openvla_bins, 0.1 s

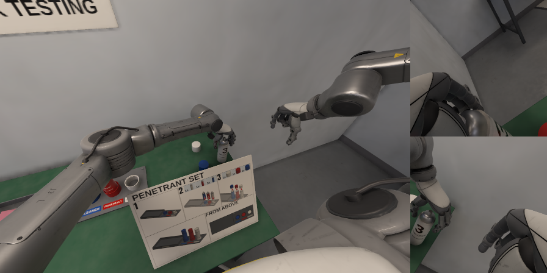R 269 -13 534, 0 71 70, -26 -68 69, 48, tips 11 7 134, 16 95 136, 7 47 80, -11 43 71. L 94 44 763, 0 72 70, -93 25 -26, 64, tips 12 -11 134, 25 -91 136, 7 -91 136, -11 -92 132. Base. Head -22 44. Camera 684, 0 -72 -70

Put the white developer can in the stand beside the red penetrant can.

128 128 128 128 128 128 117 128 128 128 128 128 128 128 128 128 128 128 128 128 128 128 128 128 128 140 129 127 128 128 129 128 128 130 128 128 128 128 128 128 128 128 128
